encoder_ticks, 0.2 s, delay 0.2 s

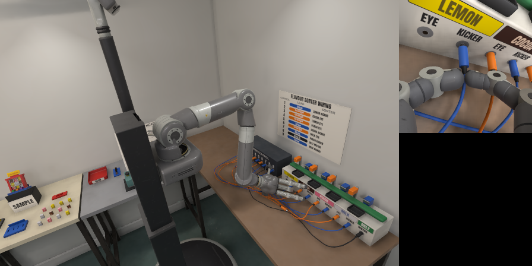R joints -2 80 -15 119 39 -90 105, 588 -187 37, 82 -34 -47, -10 -88 47, 0, tips 0 -14 158, 30 110 169, 0 9 161, -30 111 168. Torso joints 924. Base. Camera -148 -779 882, 36 82 -45, 88 -46 -14
2028,2957,1882,3396,2488,1026,3240,0,0,-14,158,30,110,169,0,9,161,-30,111,168,924,0,0,2048

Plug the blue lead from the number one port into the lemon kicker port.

2023,2952,1882,3387,2484,1046,3229,0,0,-8,155,30,104,172,0,-1,155,-30,106,172,924,0,0,2048
